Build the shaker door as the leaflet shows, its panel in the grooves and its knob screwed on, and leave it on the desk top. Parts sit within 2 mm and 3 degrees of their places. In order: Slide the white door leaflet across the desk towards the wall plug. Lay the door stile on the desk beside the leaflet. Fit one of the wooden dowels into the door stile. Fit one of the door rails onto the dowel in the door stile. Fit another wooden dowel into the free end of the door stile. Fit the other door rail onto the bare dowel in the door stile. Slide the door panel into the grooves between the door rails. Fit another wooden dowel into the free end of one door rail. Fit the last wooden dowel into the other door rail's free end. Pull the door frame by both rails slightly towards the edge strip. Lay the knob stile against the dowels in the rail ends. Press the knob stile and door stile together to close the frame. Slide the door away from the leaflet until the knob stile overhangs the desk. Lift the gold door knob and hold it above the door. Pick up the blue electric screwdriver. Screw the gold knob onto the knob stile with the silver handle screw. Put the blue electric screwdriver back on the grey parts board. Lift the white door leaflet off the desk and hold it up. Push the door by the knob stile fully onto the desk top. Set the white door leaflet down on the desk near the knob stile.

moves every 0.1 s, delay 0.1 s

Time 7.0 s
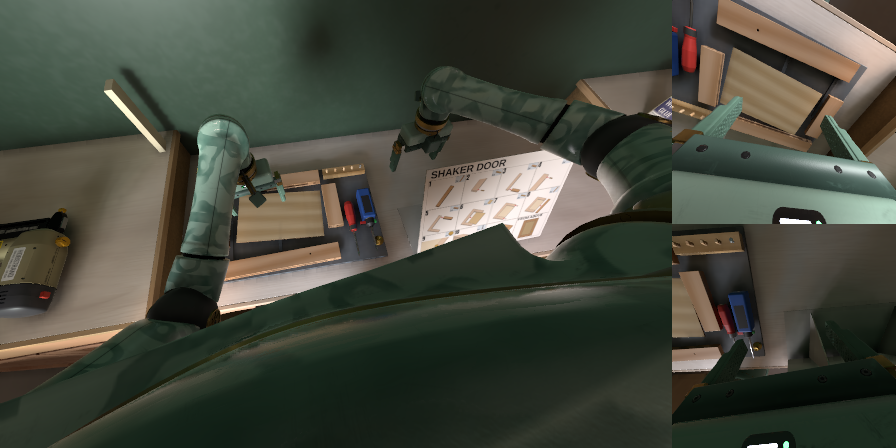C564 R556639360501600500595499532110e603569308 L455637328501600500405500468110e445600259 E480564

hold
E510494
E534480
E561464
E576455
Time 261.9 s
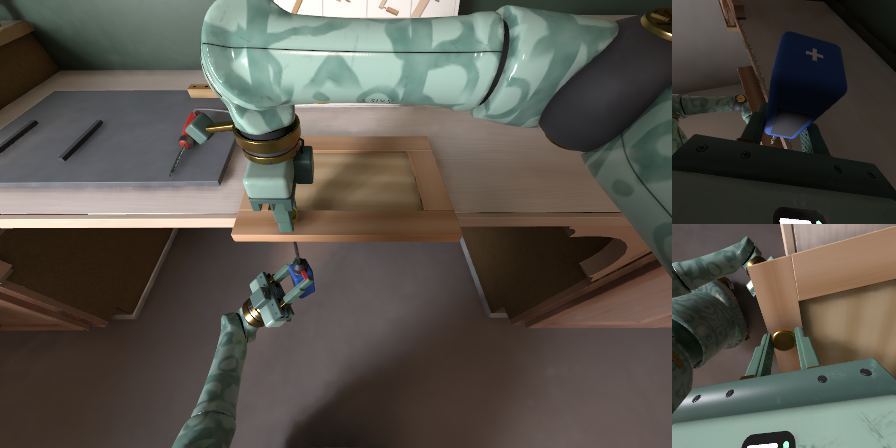C553 R484579311500600501502499600030e555524298 L486624312573445540452500588042e451614230 E500553

hold
hold
hold
L500496500
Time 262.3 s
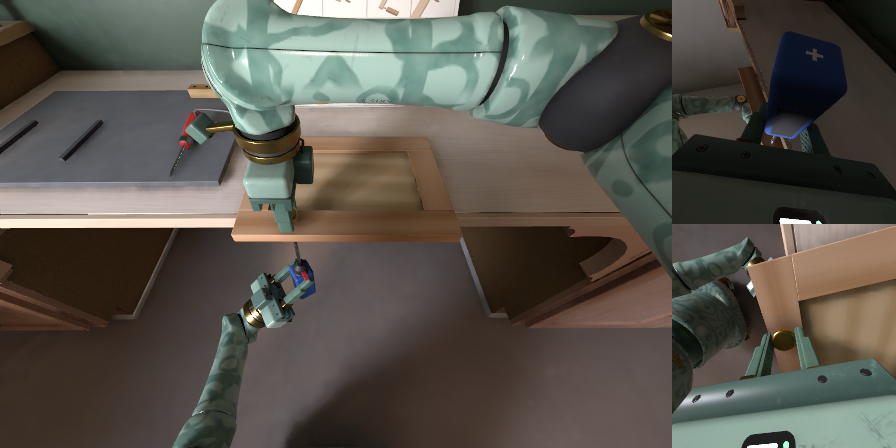C553 R484579311500600501502499600030e555524298 L486624312573445540452501588042e451614230 E500553

L500494500
L501495500
hold
hold
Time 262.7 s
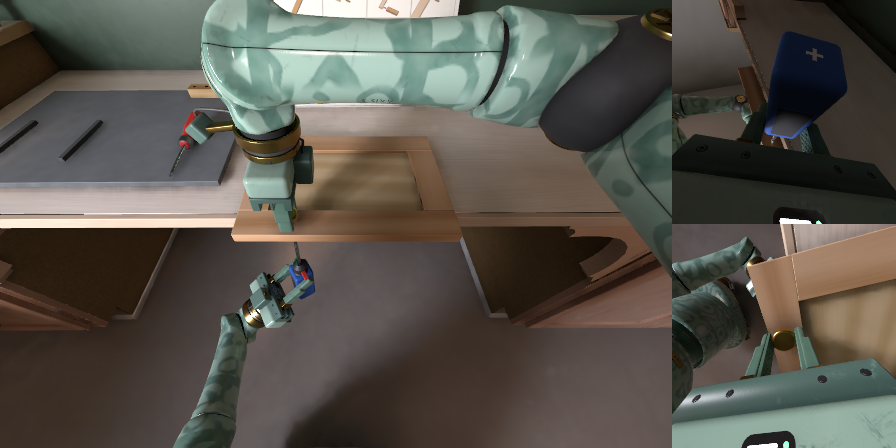C553 R484579311500600500502500600030e555524298 L486624312574446540452501588042e452614229 E500553

hold
L501499501
L500501501
L499501499
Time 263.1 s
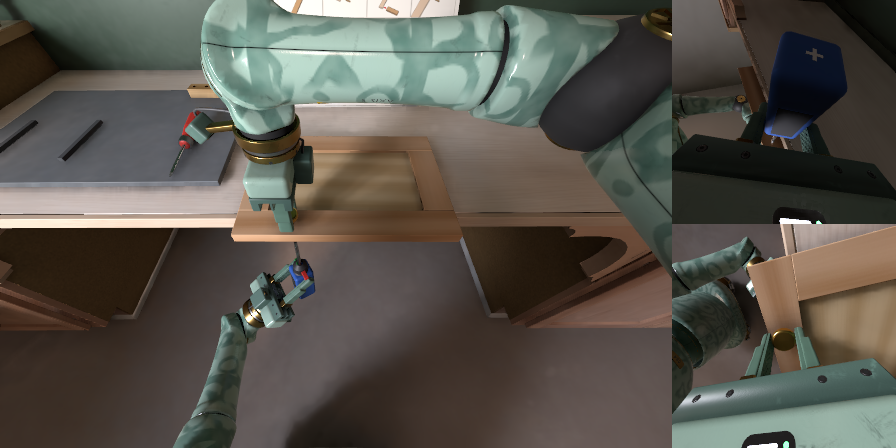C553 R484579311500600501502499600030e555524298 L486624312574446540452500588042e452614230 E500553

L498501497
L498500498
hold
hold
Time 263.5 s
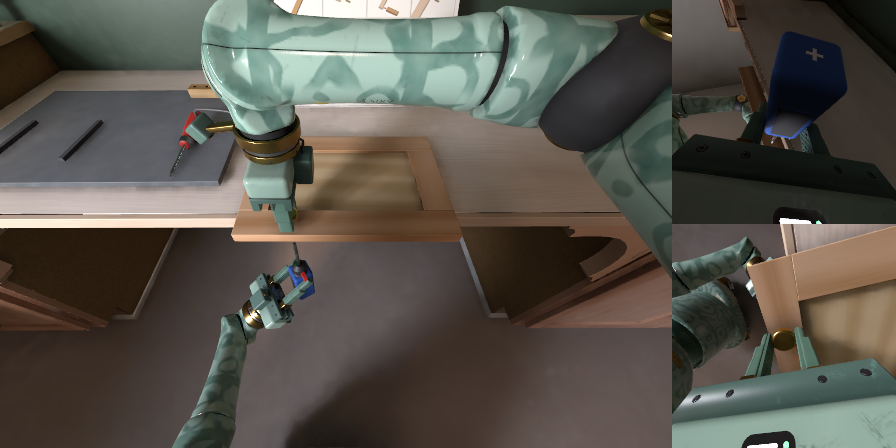C553 R484579311500600501502499600030e555524298 L486624312573445540452501588042e451614230 E500553

hold
L501497500
L501495501
hold
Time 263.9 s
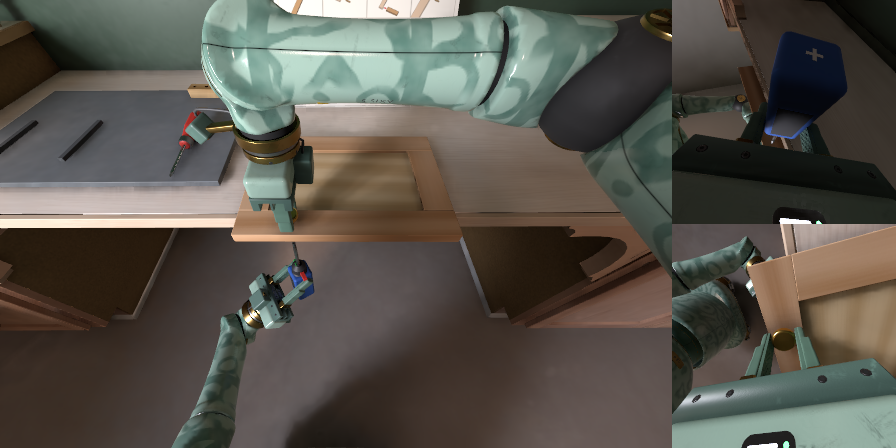C553 R484579311500600501502499600030e555524298 L486624312573445540452501588042e451614229 E500553

hold
hold
L500497500
L500496500
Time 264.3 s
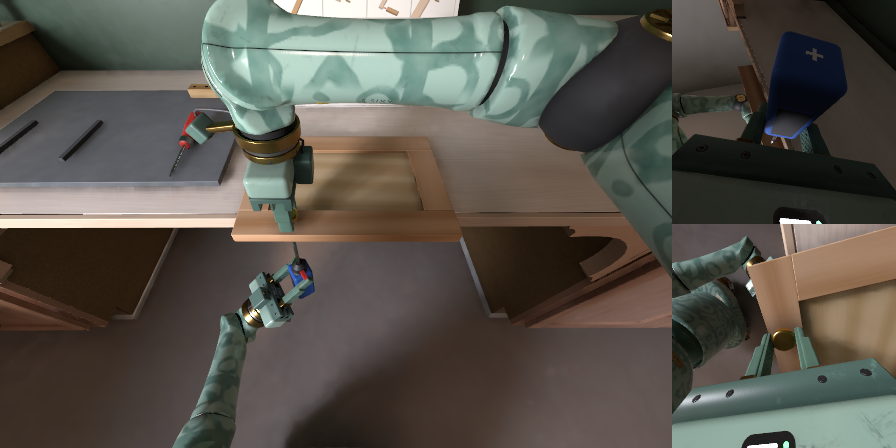C553 R484579311500600501502499600030e555524298 L486623312573445540452501588042e451614229 E500553

L500495500
L500495500
hold
hold
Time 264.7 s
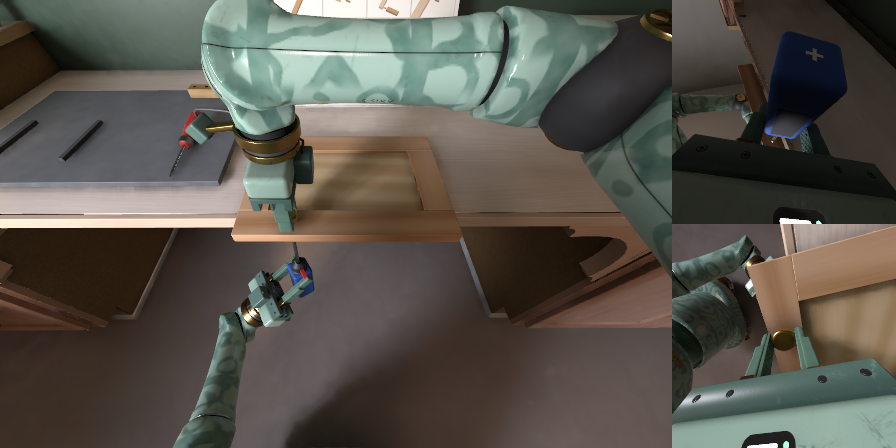C553 R484579311500600501502499600030e555524298 L486622312574446540452501588042e452614228 E500553

hold
L500497500
R501506499 L500495500
L500495500
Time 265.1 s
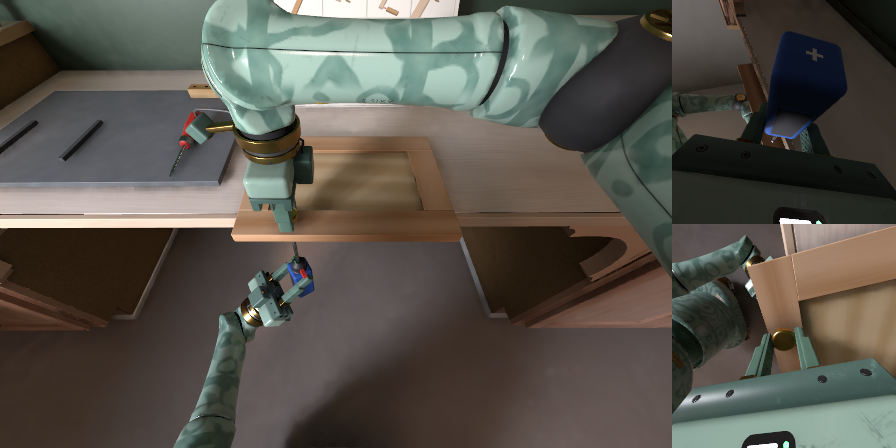C553 R484579311500600501502499600030e555524298 L486621312573446540452501588042e452614228 E500553

L500495500
R500507499 L501496500
L501496500e497501498
L500497500
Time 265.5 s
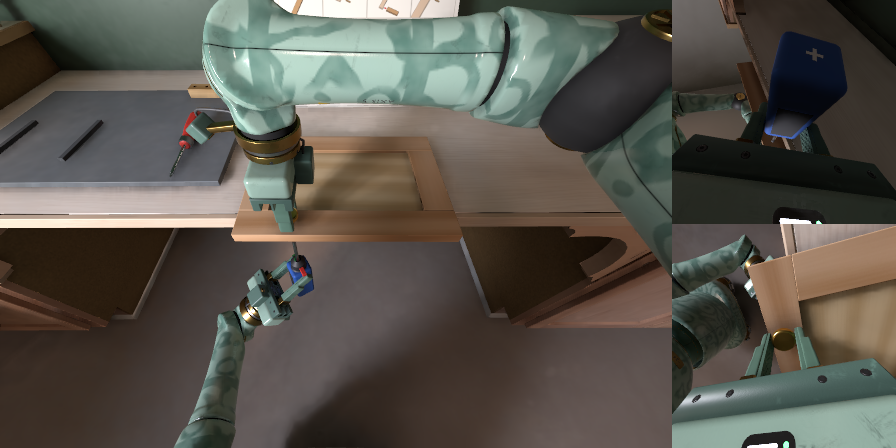C553 R484579311500600501502499600030e556525298 L486620312574446540452501588042e452614227 E500553

hold
L500498500
hold
hold
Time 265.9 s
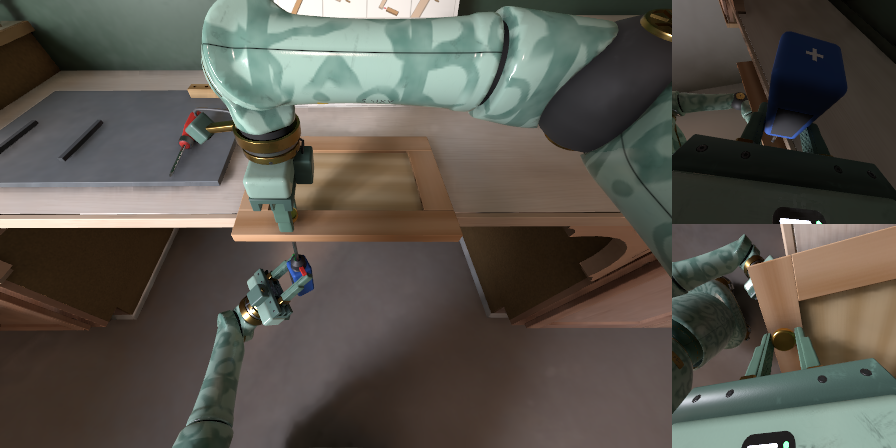C553 R484579311500600501502499600030e555524298 L486619312574446540452501588042e451614227 E500553

L500498500
hold
hold
hold
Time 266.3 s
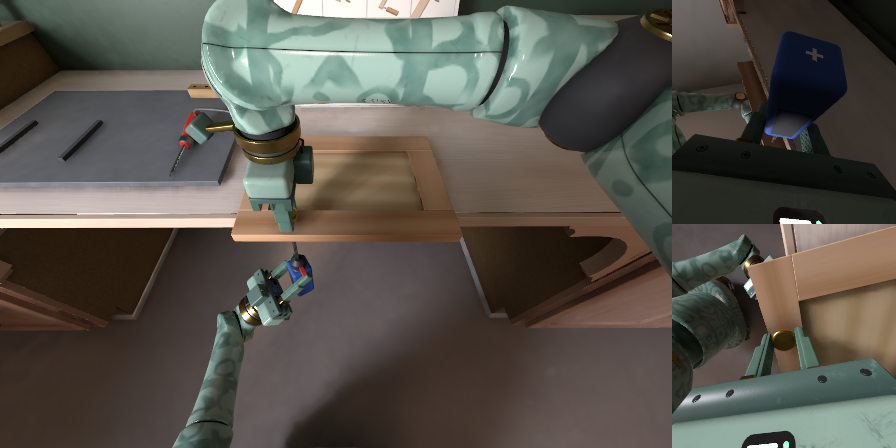C553 R484579311500600501502499600030e555524298 L486619312574446540452501588042e451614226 E500553

L500497500
hold
hold
L501496501
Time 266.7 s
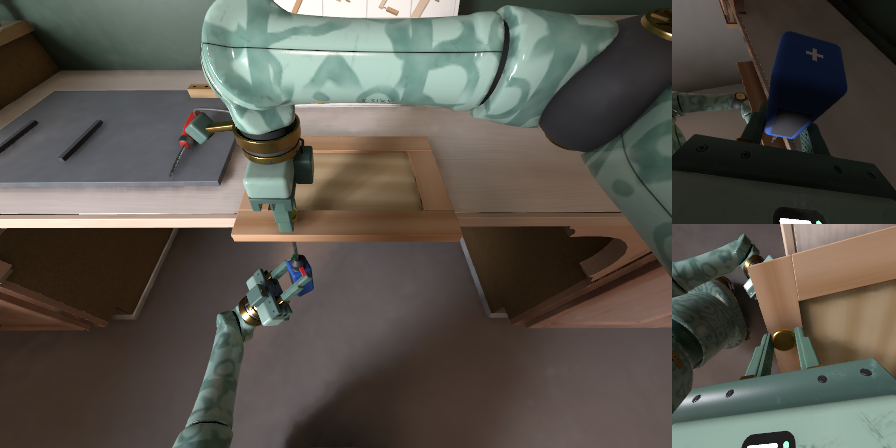C553 R484579311500600501502499600030e555524298 L486619312574446541452501588042e451614226 E500553

hold
hold
hold
L501495500
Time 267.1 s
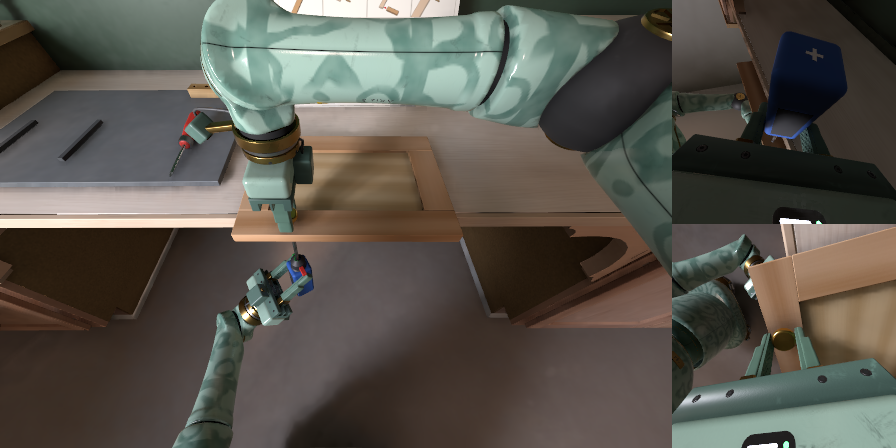C553 R484579311500600500502500600030e555524298 L486619312574446541452501588042e451614226 E500553

L501494500
hold
hold
L501493501
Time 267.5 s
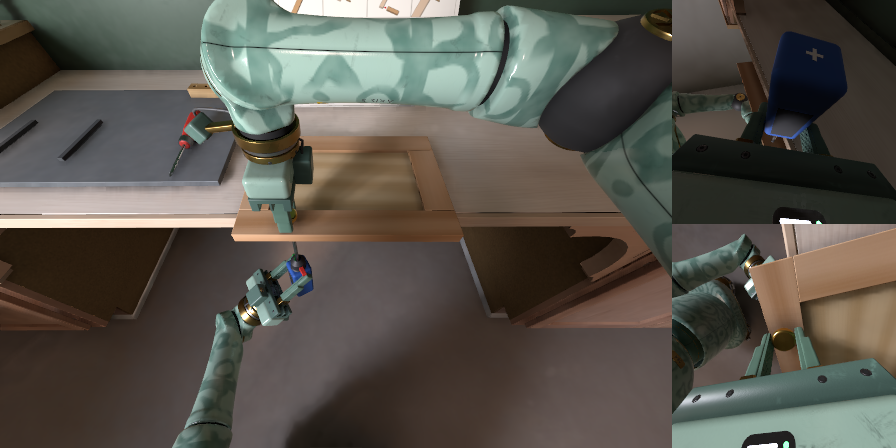C553 R484579311500600500502500600030e555524298 L485619311574447541452501588042e451614226 E500553

R501507499
hold
L501493500
hold
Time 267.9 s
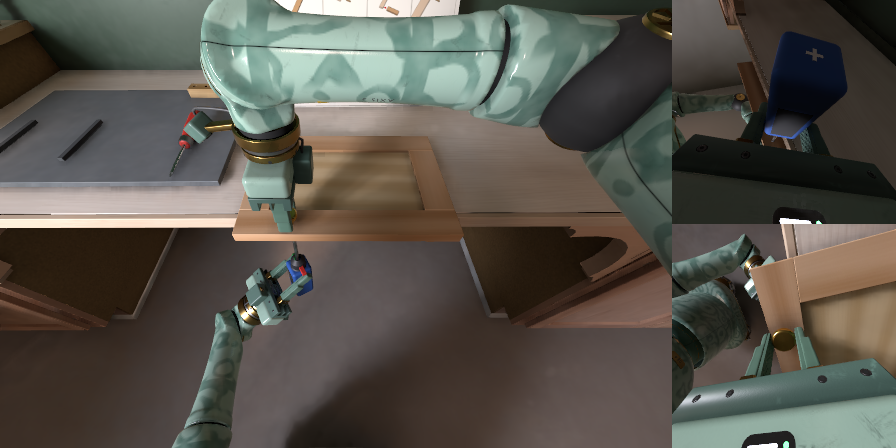C553 R484579311499600500502500600030e556524298 L485619312574447541452500588042e451614226 E500553

hold
hold
hold
L502493500
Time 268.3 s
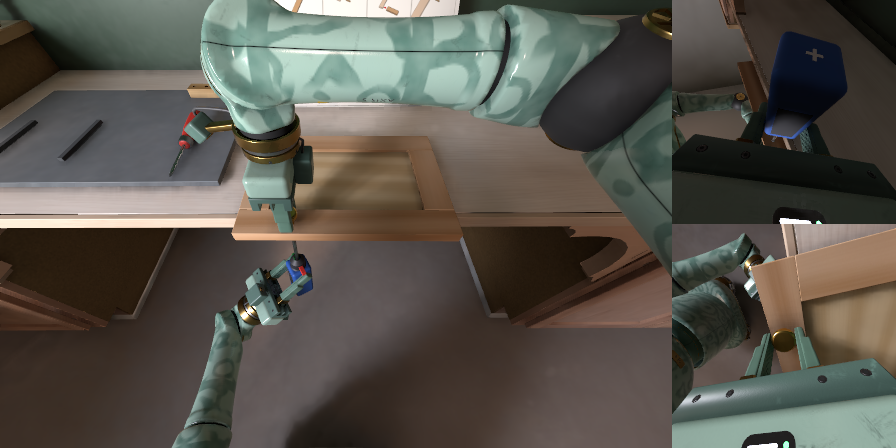C553 R484579311499600500502500600030e556524298 L485618312574447541452501588042e451614225 E500553

hold
hold
L501494500
hold
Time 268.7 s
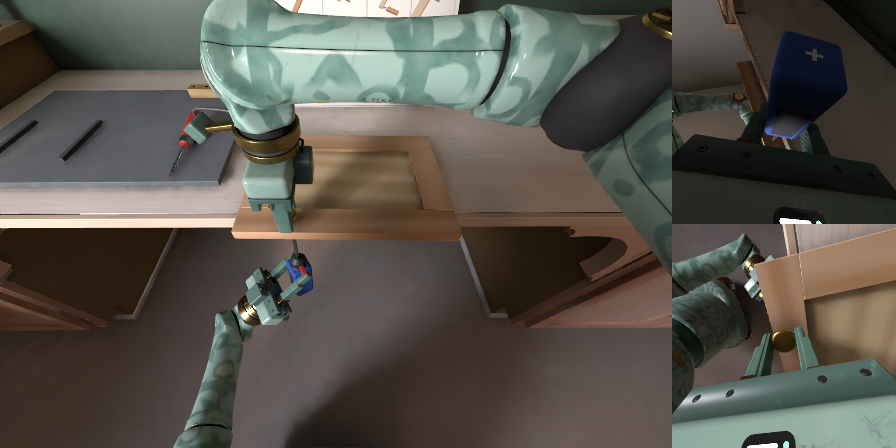C553 R484579311499600500502500600030e556524298 L486618312574447542452502588042e452614225 E500553

hold
hold
hold
hold
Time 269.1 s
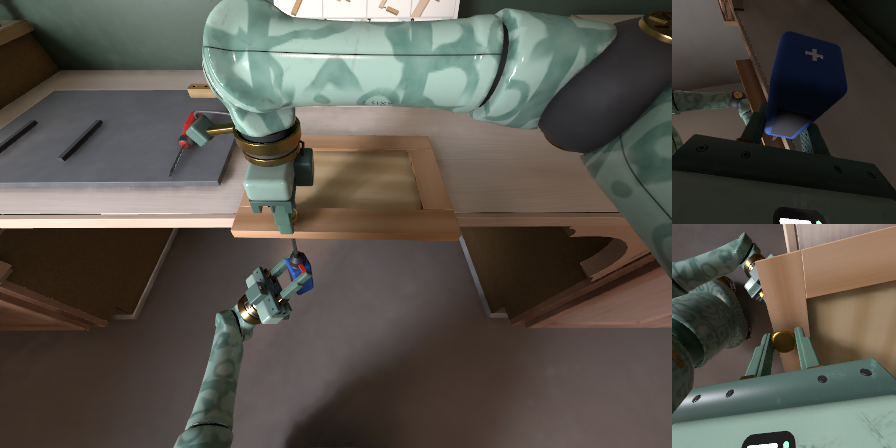C553 R484579310500600500502500600030e556525298 L485617312573446542452503588042e452614225 E500553

L502496498
hold
hold
hold
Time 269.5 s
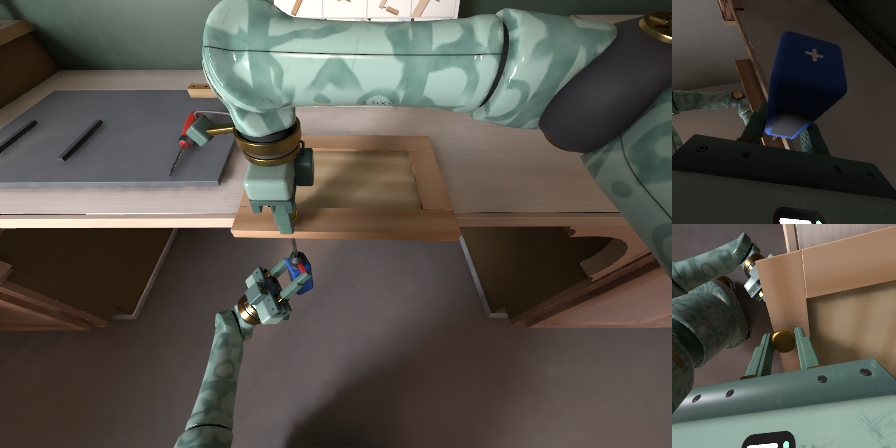C553 R484579310500600500502500600030e556525298 L485617312573446542452503588042e452614225 E500553

hold
hold
L502495498
L502494499e495500500
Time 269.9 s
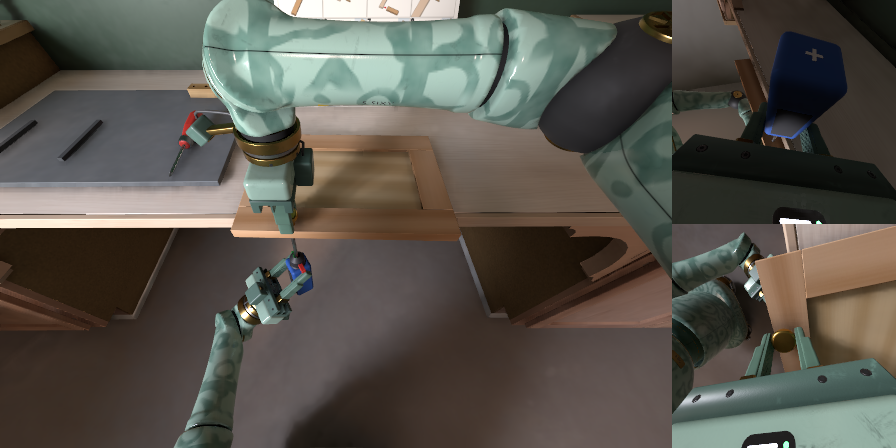C553 R484579310500600500502500600030e556525298 L485617312573446542452503588042e452614225 E500553

hold
hold
L503494498
L503493498
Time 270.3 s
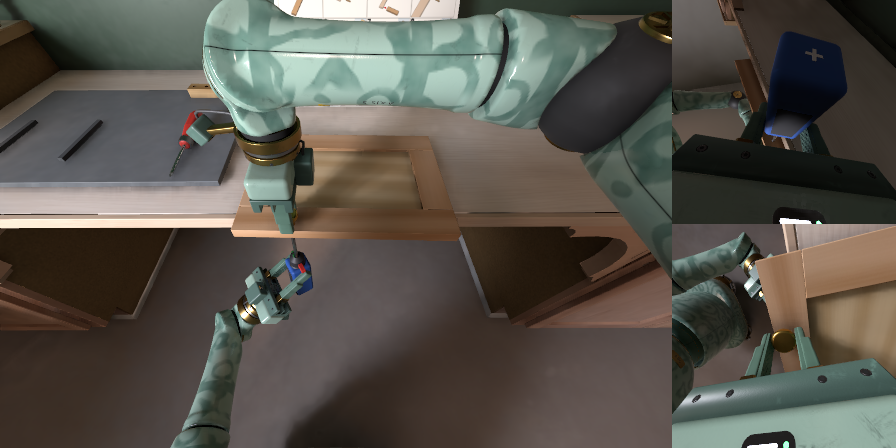C553 R484579311500600500502500600030e556525298 L485617312573446542452503588042e450615224 E500553

hold
L502493499
L502493499504500500500
hold
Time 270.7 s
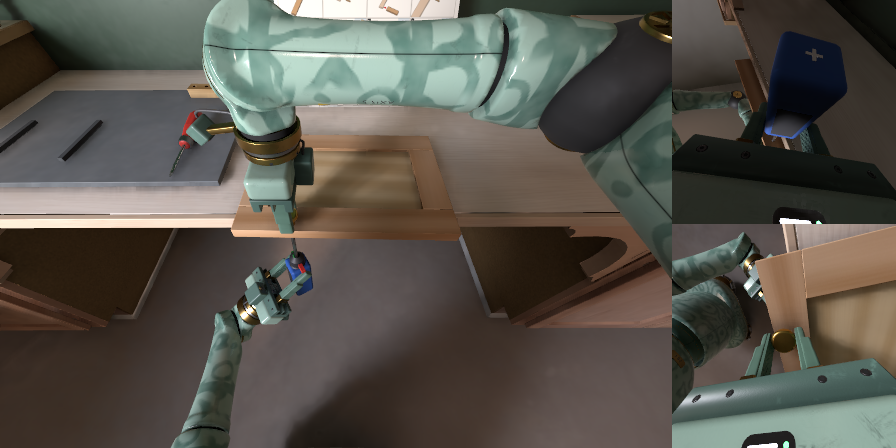C553 R484579311500600499502501600030e556525298 L485617312573447542452503588042e450615224 E500553

hold
hold
hold
hold
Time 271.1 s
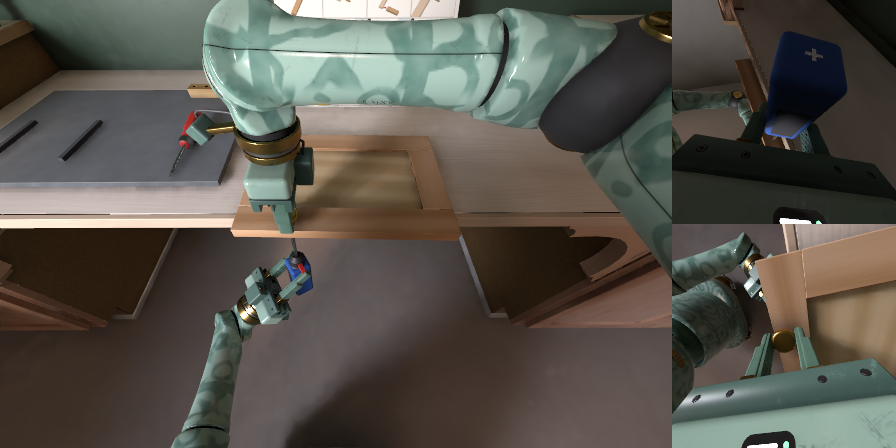C553 R484579311500600499502501600030e556525298 L485617312573446542452503588042e450615224 E500553

hold
hold
hold
hold
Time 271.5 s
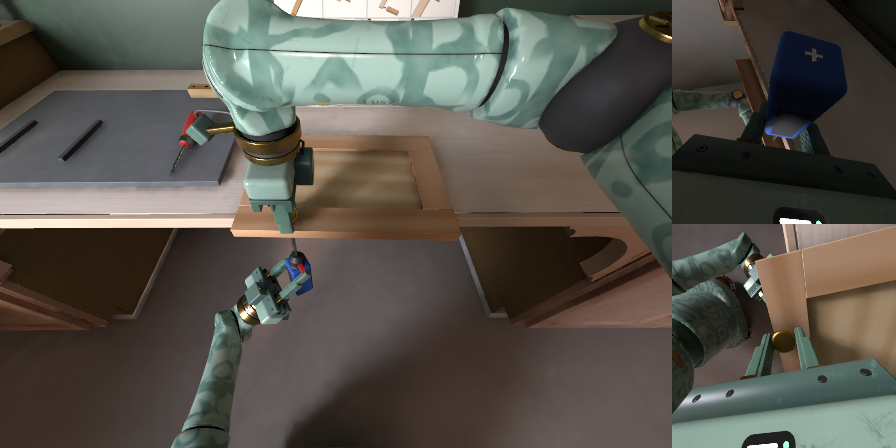C553 R484579311500600499502501600030e556525298 L485617312573446542452503588042e450615224 E500553

hold
hold
hold
hold
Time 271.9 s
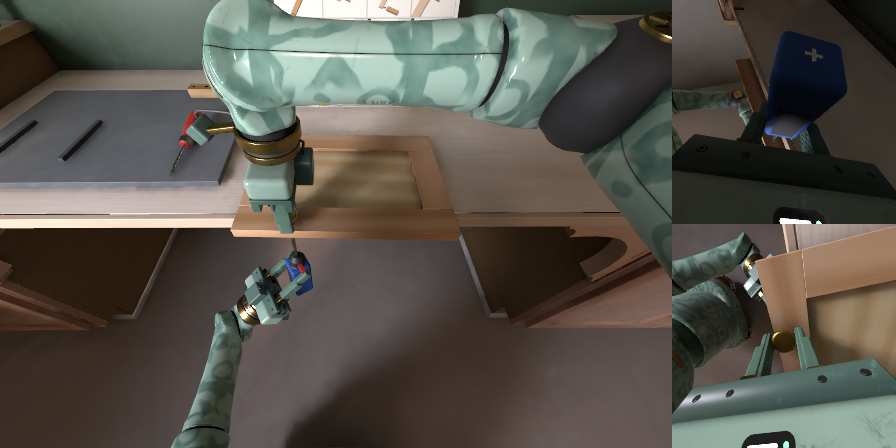C553 R484579311500600500502500600030e556525298 L485617312573446542452503588042e450615224 E500553

hold
hold
hold
hold
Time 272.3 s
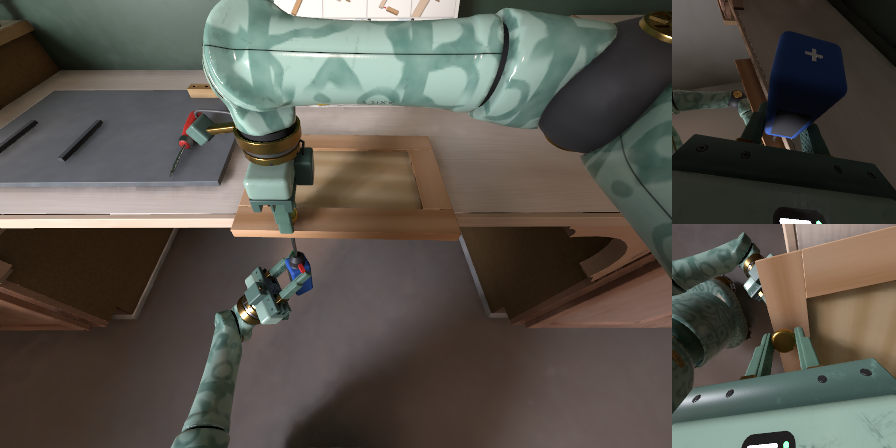C553 R484579311500600500502500600030e556525298 L485617312573446542452503588042e450615224 E500553

hold
hold
hold
hold
